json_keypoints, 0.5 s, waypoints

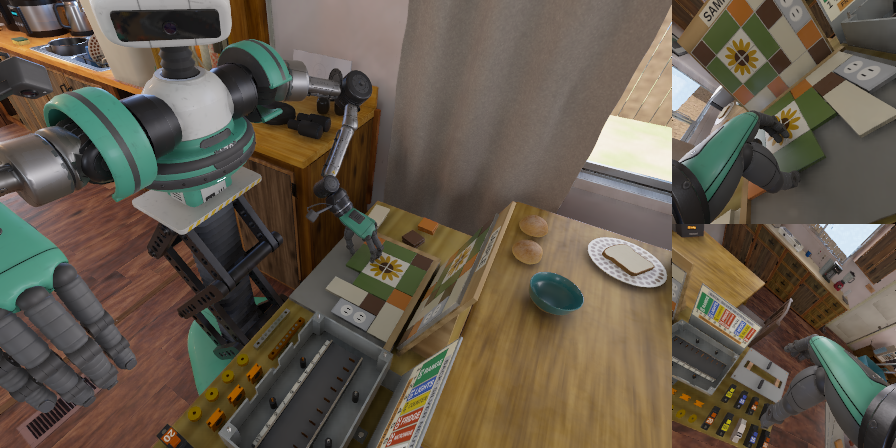R 408 -435 1291, 0 -1 -100, 100 0 0, 96, tips 15 -12 123, 21 106 124, 4 106 125, -13 107 122, -28 104 102. L 387 179 836, 17 1 -98, -98 1 -17, 54, tips 15 -12 124, 24 -81 126, 7 -81 126, -10 -40 65, -22 -40 58. Base. Camera 680 -458 1556, -39 64 -66, 85 53 2
{"right": {"points": [407.3, -434.4, 1411.2, 349.8, -435.0, 1291.0, 465.8, -435.0, 1291.5], "thumb": [14.9, -12.0, 123.1], "index": [21.1, 105.6, 124.2], "middle": [3.9, 106.3, 125.3], "ring": [-12.5, 106.7, 121.6], "little": [-28.2, 104.4, 102.2]}, "left": {"points": [366.0, 178.4, 954.5, 350.5, 179.6, 829.9, 423.2, 179.1, 842.7], "thumb": [14.7, -12.2, 124.3], "index": [24.1, -80.8, 125.5], "middle": [6.8, -81.2, 125.7], "ring": [-9.9, -40.0, 65.1], "little": [-21.9, -39.7, 58.0]}, "base": [0.0, 0.0, 0.000]}

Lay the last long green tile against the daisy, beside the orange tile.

{"right": {"points": [408.0, -435.2, 1411.9, 350.1, -435.2, 1291.9, 466.1, -435.2, 1292.0]}, "left": {"points": [358.3, 178.4, 960.4, 342.9, 179.6, 835.8, 415.7, 179.2, 848.7], "thumb": [15.7, -13.1, 124.3], "index": [24.1, -81.0, 125.6], "middle": [6.8, -81.4, 125.7], "ring": [-10.0, -40.4, 64.9], "little": [-21.3, -38.6, 59.5]}, "base": [-0.1, 0.0, 0.000]}
